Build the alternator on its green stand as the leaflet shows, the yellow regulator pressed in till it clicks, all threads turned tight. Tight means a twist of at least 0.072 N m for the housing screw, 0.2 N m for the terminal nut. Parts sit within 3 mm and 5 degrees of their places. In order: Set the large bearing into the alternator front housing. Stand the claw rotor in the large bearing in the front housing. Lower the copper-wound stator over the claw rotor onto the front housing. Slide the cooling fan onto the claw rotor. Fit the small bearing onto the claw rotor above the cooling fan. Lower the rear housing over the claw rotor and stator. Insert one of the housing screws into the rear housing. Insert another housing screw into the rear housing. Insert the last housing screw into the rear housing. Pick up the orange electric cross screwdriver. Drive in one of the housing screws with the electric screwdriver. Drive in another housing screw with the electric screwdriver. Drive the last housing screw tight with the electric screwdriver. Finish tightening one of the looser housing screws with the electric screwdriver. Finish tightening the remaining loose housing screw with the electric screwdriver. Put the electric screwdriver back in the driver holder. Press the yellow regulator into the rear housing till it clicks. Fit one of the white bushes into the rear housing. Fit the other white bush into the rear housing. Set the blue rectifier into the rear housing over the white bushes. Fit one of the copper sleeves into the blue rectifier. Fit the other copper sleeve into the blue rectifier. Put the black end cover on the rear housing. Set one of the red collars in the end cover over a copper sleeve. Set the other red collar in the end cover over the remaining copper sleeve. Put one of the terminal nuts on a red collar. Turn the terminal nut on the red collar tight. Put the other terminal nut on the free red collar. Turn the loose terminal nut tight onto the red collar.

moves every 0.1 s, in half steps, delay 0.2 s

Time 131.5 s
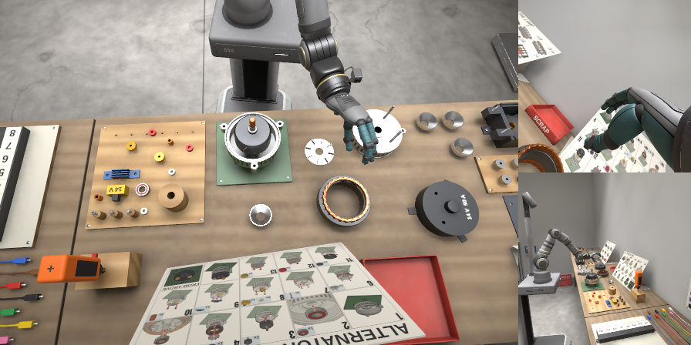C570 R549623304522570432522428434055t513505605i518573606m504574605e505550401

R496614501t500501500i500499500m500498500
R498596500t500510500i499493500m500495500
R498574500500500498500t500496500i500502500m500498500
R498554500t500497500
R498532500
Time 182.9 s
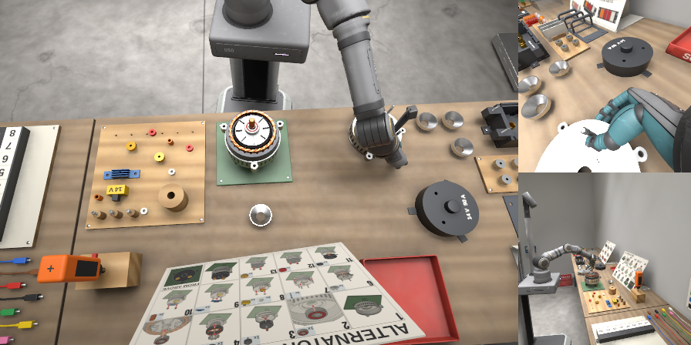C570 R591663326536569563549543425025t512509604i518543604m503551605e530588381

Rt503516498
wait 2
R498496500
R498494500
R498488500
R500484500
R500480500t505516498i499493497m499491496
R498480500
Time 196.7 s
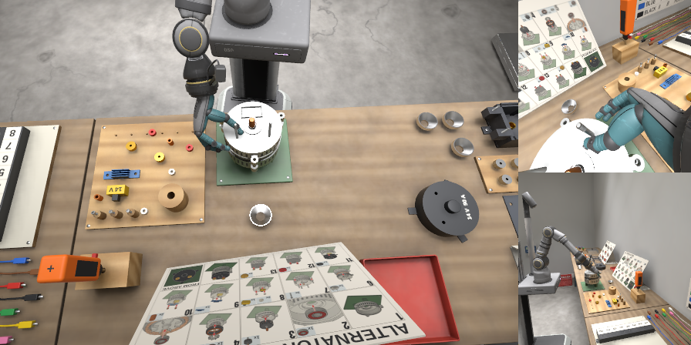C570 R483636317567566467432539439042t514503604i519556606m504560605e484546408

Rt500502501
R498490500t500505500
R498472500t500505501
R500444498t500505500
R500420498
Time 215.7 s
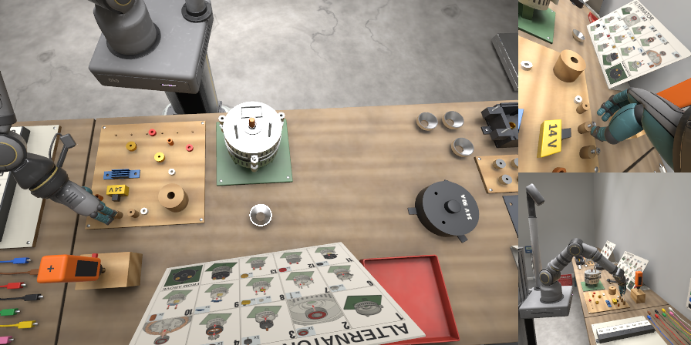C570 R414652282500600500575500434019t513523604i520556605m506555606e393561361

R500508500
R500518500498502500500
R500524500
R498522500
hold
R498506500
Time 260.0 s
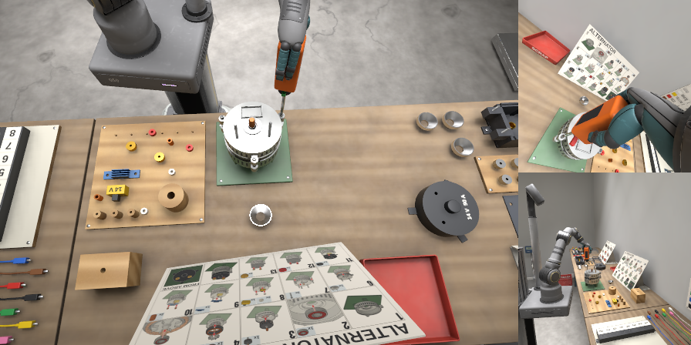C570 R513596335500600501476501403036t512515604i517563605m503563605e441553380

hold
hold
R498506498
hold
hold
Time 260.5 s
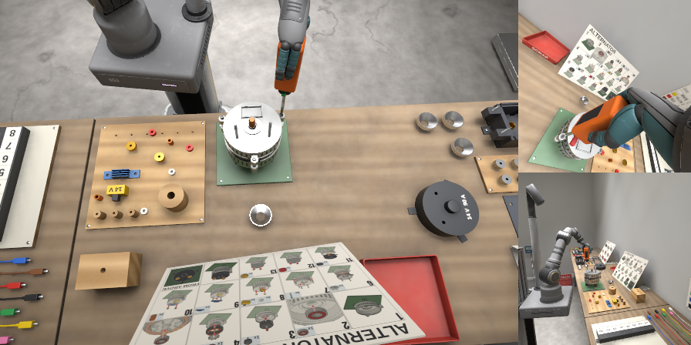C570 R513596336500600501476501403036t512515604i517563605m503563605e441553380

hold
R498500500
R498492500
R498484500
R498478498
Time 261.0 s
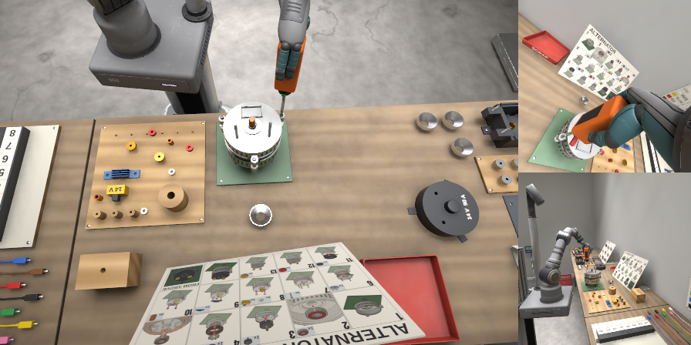C570 R513596335500600501476501403036t512515604i517563605m503563605e441553380

R496480499
hold
Rt504533488
hold
hold
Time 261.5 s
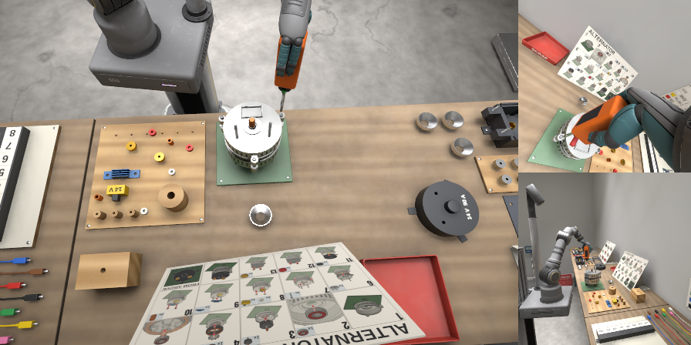C570 R513594335499600502476501403036t512515604i517563605m503563606e441553380

R488486500500504500500
R473476498500510500500
R449470497500520500500
R424472495500530500500
R399478493500538500500
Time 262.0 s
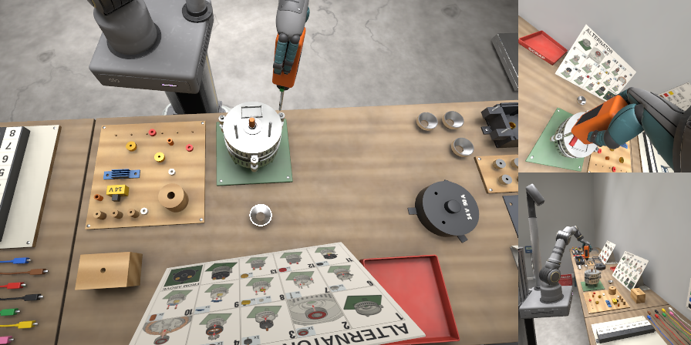C570 R511592335499600502473501404036t513515604i517563605m503563605e441552380

R383482492500544500500
R381488492500546500500
R389494493500544500500
R408506493500536500500
R426516494500528502500
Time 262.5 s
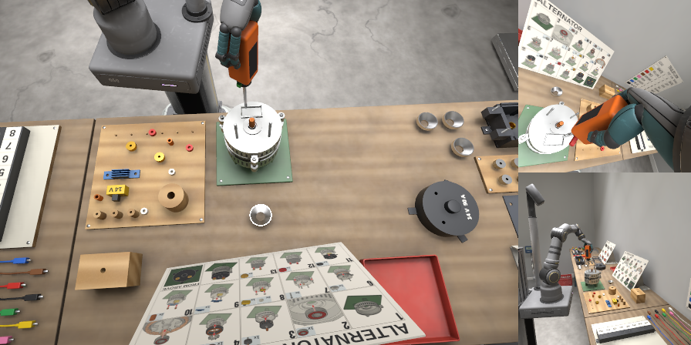C570 R491588334500600501447501415036t513515604i517563605m503563605e430546386

R451524496500518502500
R473526498
R489520498
hold
R498500498
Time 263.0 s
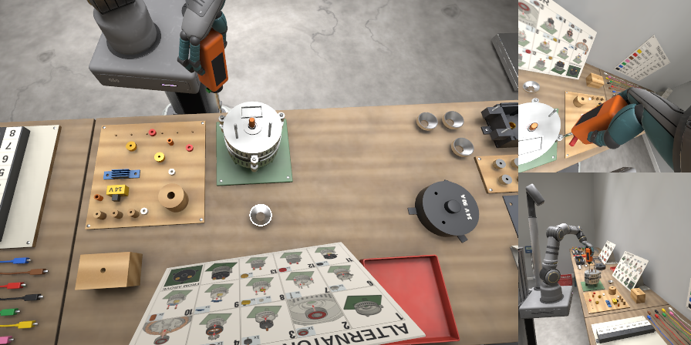C570 R479592333500600501434501425036t513515604i517563605m503563605e425544391

Rt502533489
hold
R498498500
R500502500
R502506500
hold
R502502498
hold
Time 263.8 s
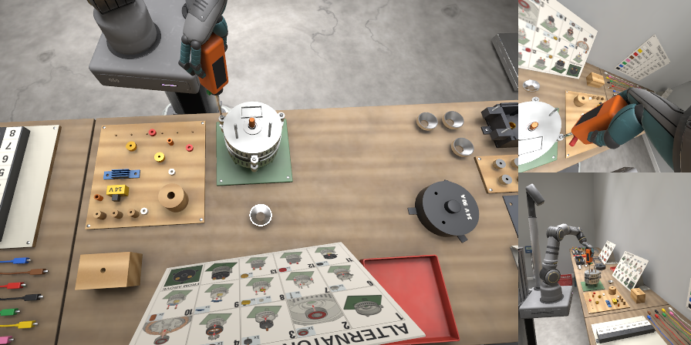C570 R479594333500600501434501425036t513515604i517563605m503563605e425544391

hold
hold
hold
R496500499
R498504498
R498506498
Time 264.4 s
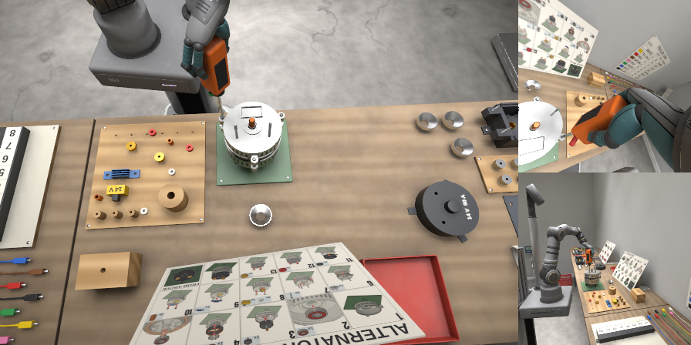C570 R479595333500600502434501425036t513515604i517563605m503563605e425544390

R498508498
R498508500
R498510500
R498508500
R498506498502502500500
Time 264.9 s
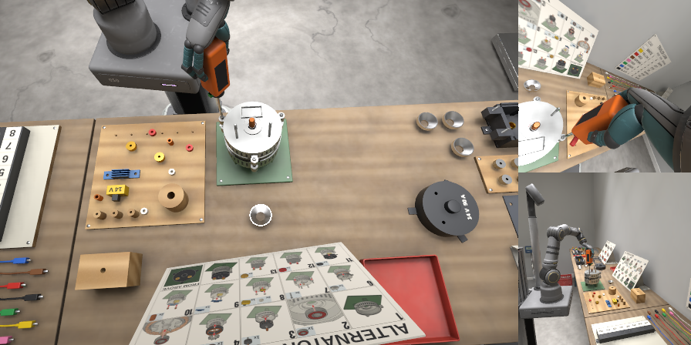C570 R479596333500600501434501425036t513515604i517563605m503563605e425544390

R498504498
hold
hold
hold
R498506500
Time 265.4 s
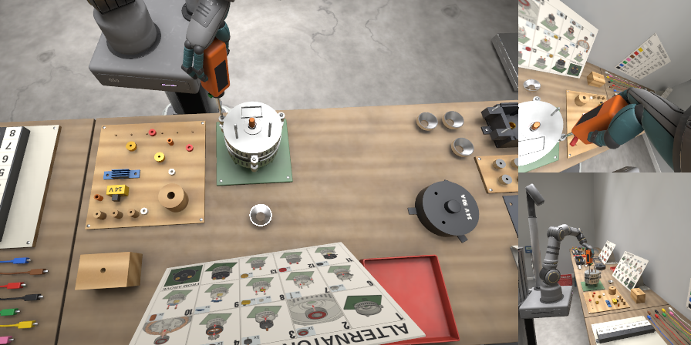C570 R479596333500600501433501426036t513515604i517563605m503563605e425544390

hold
Rt501533489
hold
hold
hold
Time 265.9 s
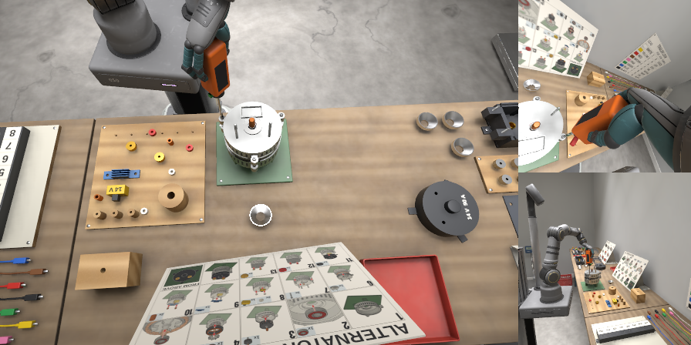C570 R479596333500600501433501426036t513515604i517563605m503563605e425544390

hold
hold
R498506498
hold
hold
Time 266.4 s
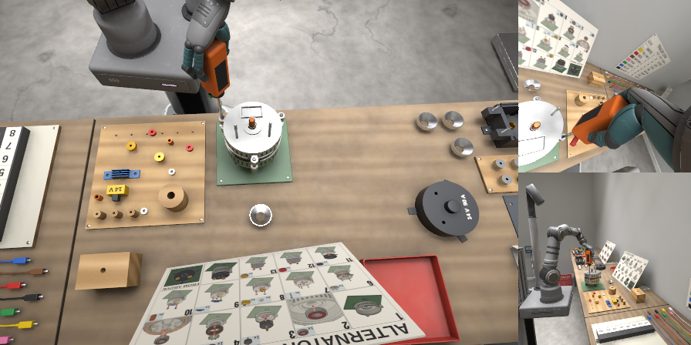C570 R479596333500600501433501426036t512515604i517563605m503563605e425544390

hold
hold
hold
hold
R498506500502502500500
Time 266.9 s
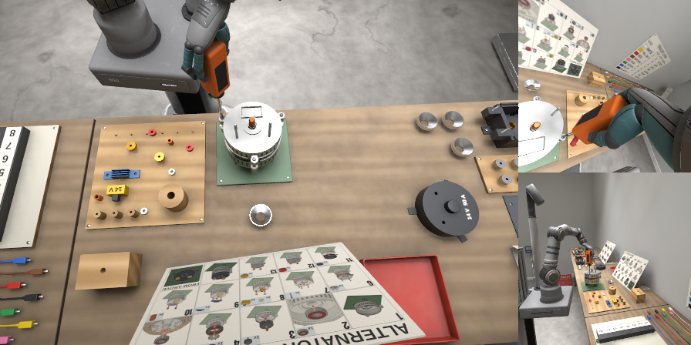C570 R479596333500600501433501426036t512515604i517563605m503563605e425544390

hold
hold
hold
R498506498
hold
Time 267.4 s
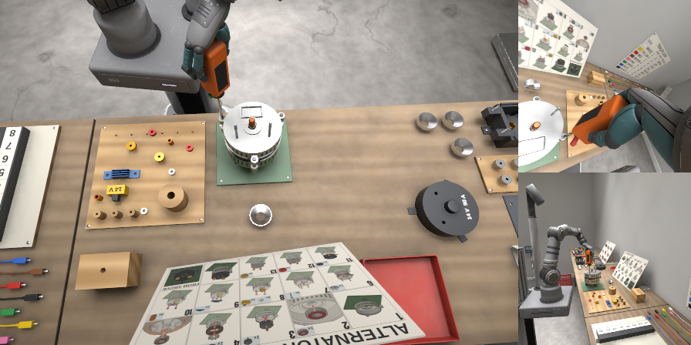C570 R479596333500600501433501426036t512515604i517563605m503563605e426544390

hold
hold
R498506500
hold
hold
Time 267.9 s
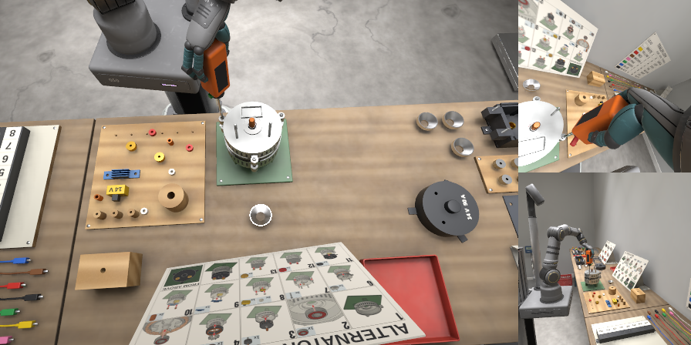C570 R479596333500600501433501426036t512515604i517563605m503563605e426544390

hold
R498506498500502500500
hold
hold
R498506500502500500500
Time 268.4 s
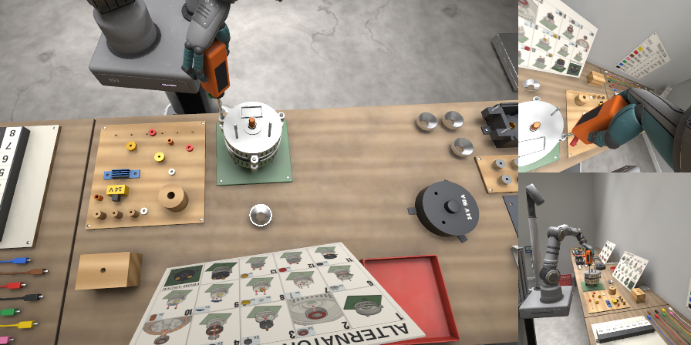C570 R479596333500600501432501427036t512515604i517563605m503563605e426544390

hold
hold
hold
R498506498
hold
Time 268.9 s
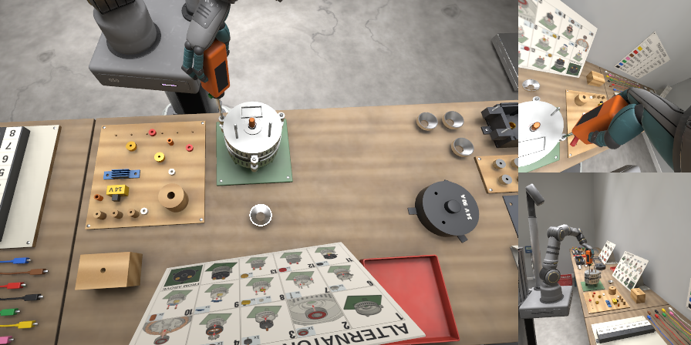C570 R479597333500600501432501427036t512515604i517563605m503563605e426544390

hold
hold
R498506500
Rt503533489
hold
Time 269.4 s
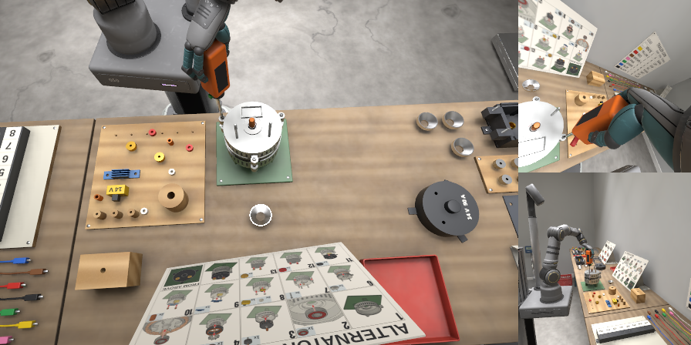C570 R479597333500600501432501427036t512515604i517563605m503563605e426544390

R498506498502502500500
hold
R498506498
hold
R498506500
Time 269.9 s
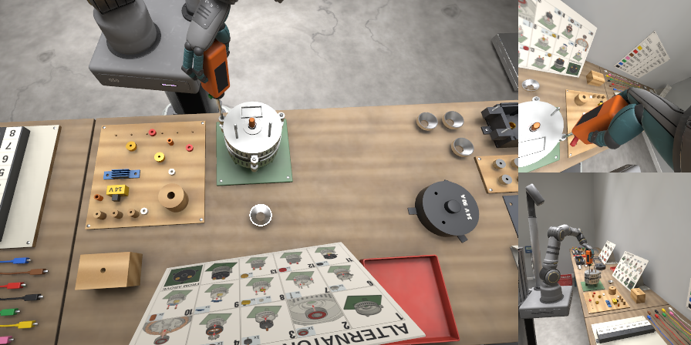C570 R479597333500600501432501427036t512515604i517563605m503563605e426544390

hold
hold
hold
hold
R498508500
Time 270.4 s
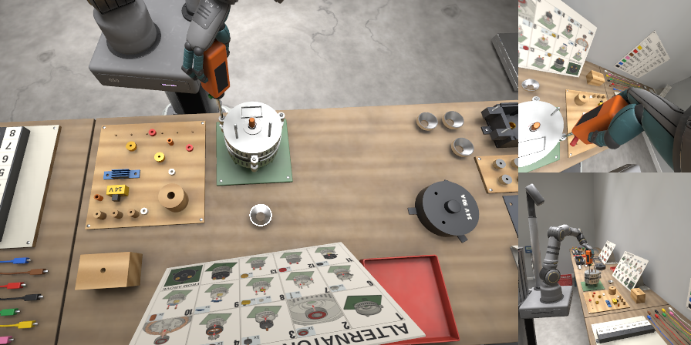C570 R479597333500600501431501427036t512515604i517563605m503563605e426544390

hold
R498506498
hold
hold
Rt509533489i500478493m499484495
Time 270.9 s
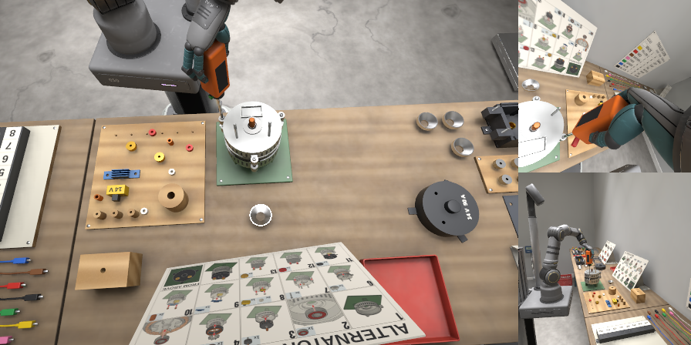C570 R479597333500600501432501427036t510515604i517563605m504564605e426544390

R498498498500500500500
Rt513532490m498482495
Rt515532490i498479494
hold
Rt517532489m499481494
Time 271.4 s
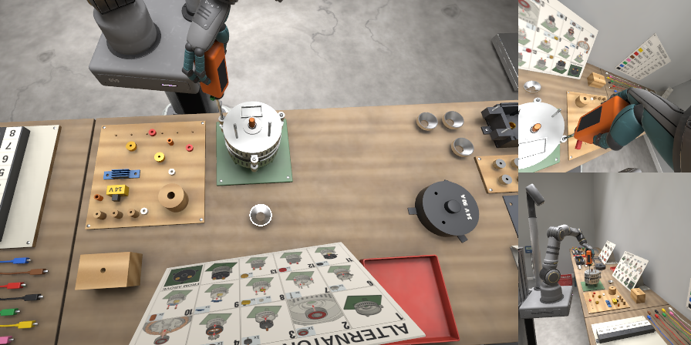C570 R480597333500600500433500425035t504516603i520561605m505566606e425544390

hold
Rt514534488i497479493m500484495
R498498498
R498494498500496500500
R498492498500490500500
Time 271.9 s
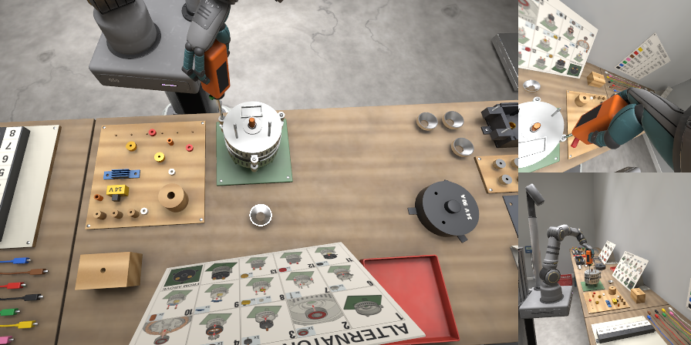C570 R480597333500600501433500426036t513514604i518562605m503564605e425544390

R498490498500488500500m500487496
R498488500500488498500
R498488500500490498500t504535488i500478493m500489496
R496486501500490498500
R496482501500492500500t502534488
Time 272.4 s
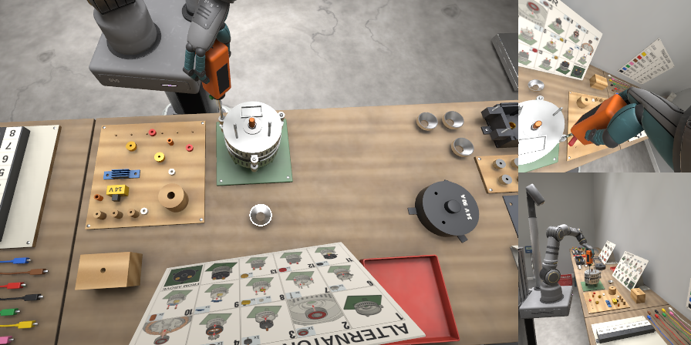C570 R480597333500600501438501421035t518514605i517562605m502562605e425544391

R496484501500492500500
R498490498t498534488m501490497
hold
R498496498
Rt497534488
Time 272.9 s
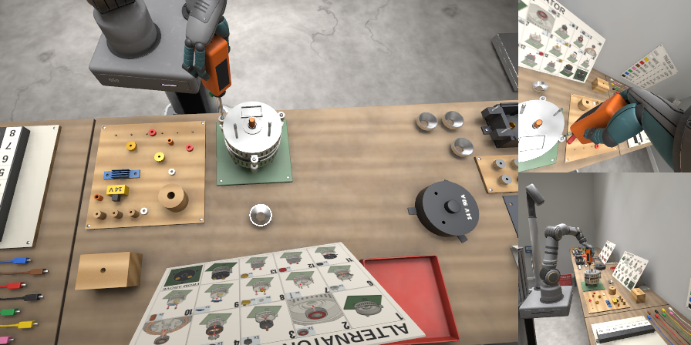C570 R480594333500600501443500418035t519514605i517562605m502561605e423543393

hold
R498494498
R498478498
R499458494500498500500
R506432485500490500500t499534488m501488496
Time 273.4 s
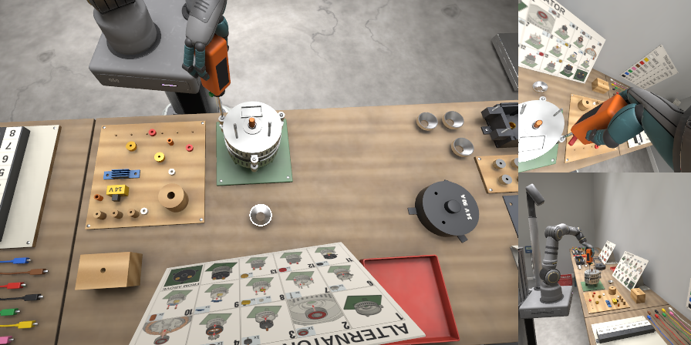C570 R480594333500600501443500418035t516514605i517563605m502562605e423543393

R516418473500480500500
R529422455500466500500
R539436441500456500500
R545454429500448498500
R548470427500446498500
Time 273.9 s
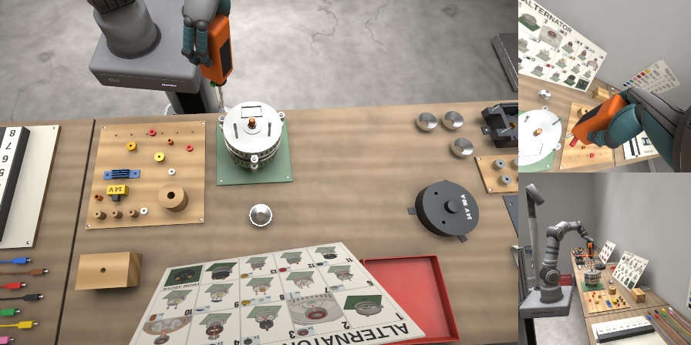C570 R483580328500600501454501411036t513514604i517563605m502563605e424544391

R548488427500444498500
R545508429498446498500
R540538436498452498500
R532562448500462498500t501533489
R523576466500474500500
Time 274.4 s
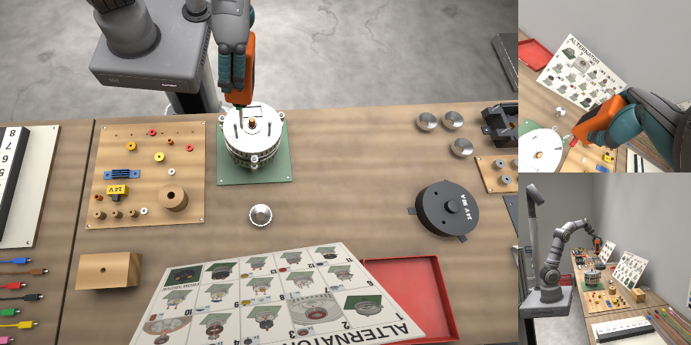C570 R493577313500600501491501400036t513514604i517563605m503563605e429547382

R513576482500484500500
R503562493
R498546498
R498526500
hold
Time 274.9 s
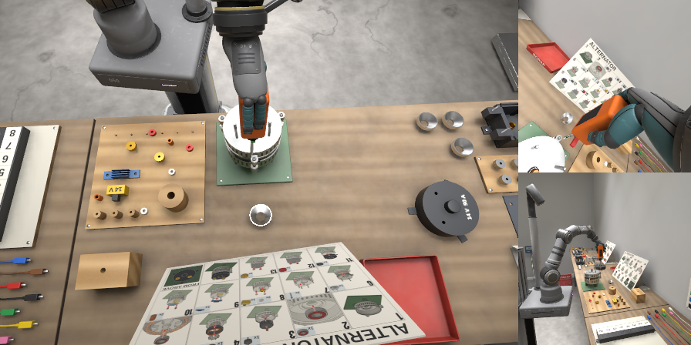C570 R498591307499600501507501400036t513514604i517562605m503563605e429549378

hold
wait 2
R502498500
R506502499
R506502499
hold
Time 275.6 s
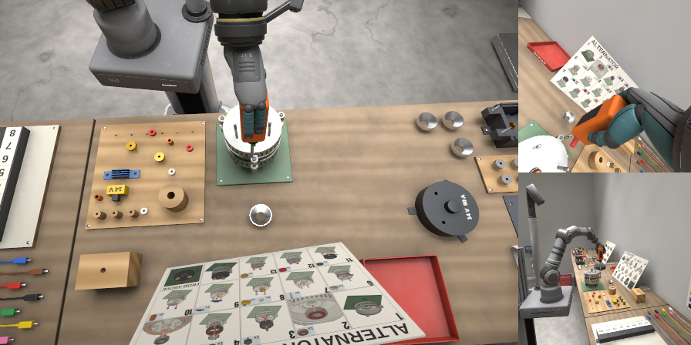C570 R498594307500600500507500400036t512514604i517562605m503563605e429549378

hold
hold
R498500500
R498504498
R498508498
R498508498
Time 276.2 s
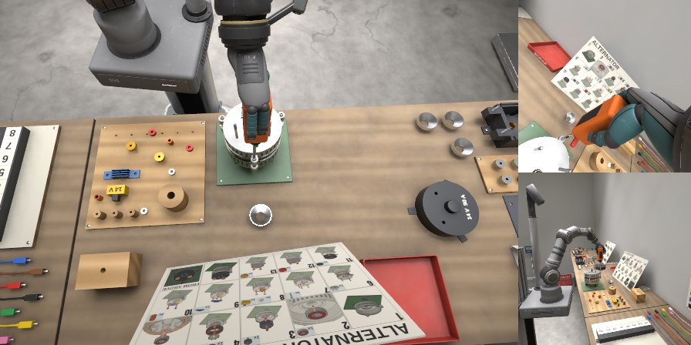C570 R499595307500600500507500400036t512514604i517562605m503563605e430549377

R498510500
R498510500
hold
R498506498
hold
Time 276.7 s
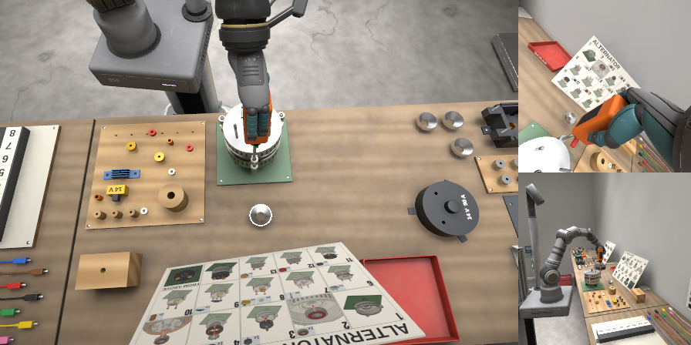C570 R499596307500600500507500400036t512514604i517562605m503563605e430549377

R498506498502502500500
hold
hold
hold
R498506498500500500500
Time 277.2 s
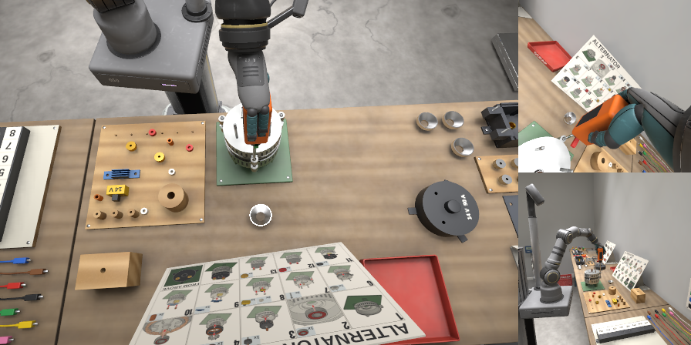C570 R499596307500600501506501400036t512514604i517562605m503563605e430549377

hold
hold
hold
hold
R498506498
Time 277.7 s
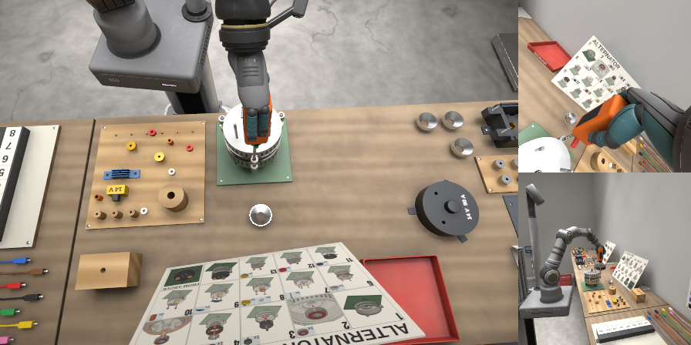C570 R499596307500600500506500400036t512514604i517562605m503563605e430549377

Rm501486496
hold
R496506501500502500500
hold
Rt506533489
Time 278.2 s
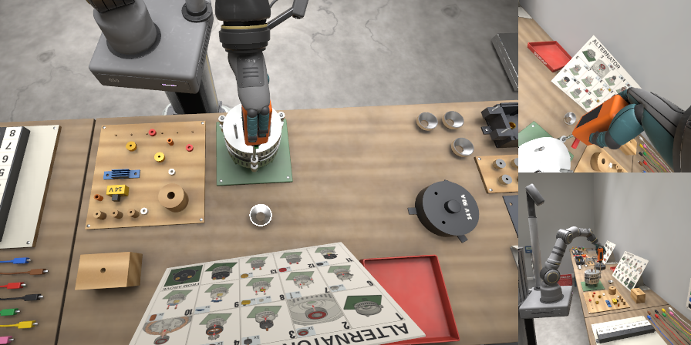C570 R499597307500600500506500400036t510514604i518562605m503564606e430549377

hold
R498506498
hold
hold
R498508500
